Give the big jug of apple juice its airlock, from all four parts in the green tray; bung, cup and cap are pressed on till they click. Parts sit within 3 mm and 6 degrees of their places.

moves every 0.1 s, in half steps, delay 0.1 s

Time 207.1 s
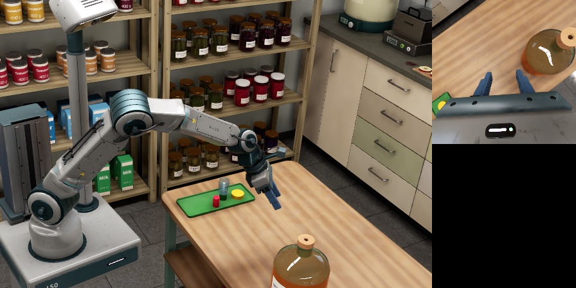C530 R562758624553585497496500400051e459673588

R453522606503490500500
R453524606501488498500
R451524605500486500500
R451524605500486500500
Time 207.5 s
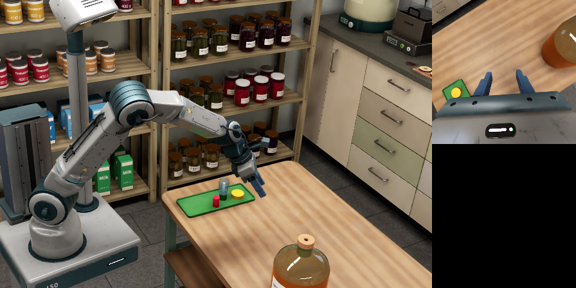C530 R552763645554584502504500400051e458671597

R454528604500486500500
R454530604500486500500
R454532604500484500500
R452534603501482498500
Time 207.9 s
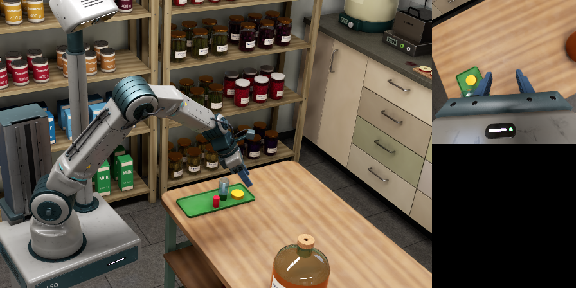C530 R543768666553584508514500401051e459672607

R454538602501480498500
R455544600501480498500
R459548593500478500500
R463550584498476499500
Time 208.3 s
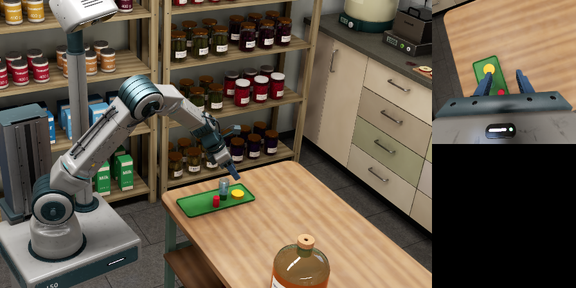C530 R533776687553584515527500404051e462676617

R472544561500480497500
R481534541501484498500
R490518518
hold
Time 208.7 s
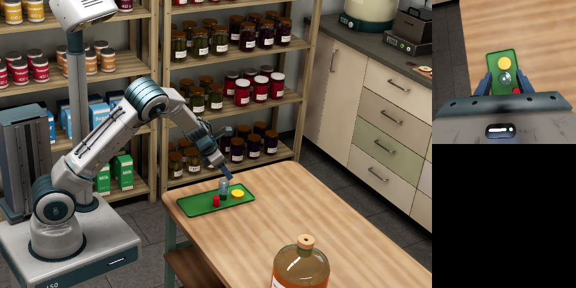C530 R528785699551583522540500408051e465681625

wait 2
R500500500
R500502500
R500516500498500499500
R501530498
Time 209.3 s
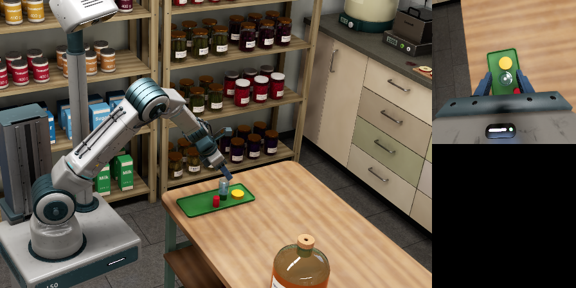C530 R528785699551583522540500408051e465682626

R500536500498500499500
R498530499498500499500
R498520499
hold
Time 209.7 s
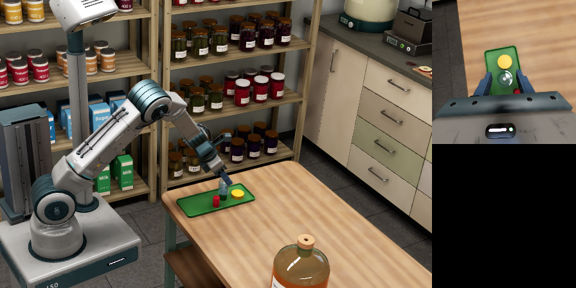C530 R528791699552583521540498408051e467684629

R500502500
hold
R500500500500500500475
R500500500
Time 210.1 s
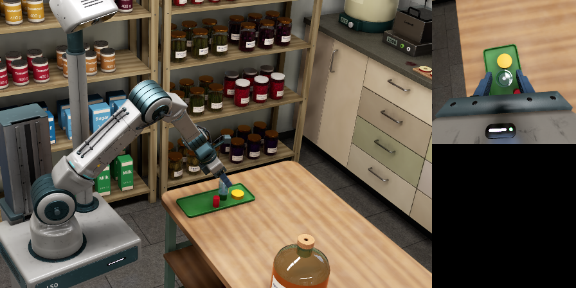C530 R528793699552583521540498408051e467685629

hold
hold
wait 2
R500480500
R500456497
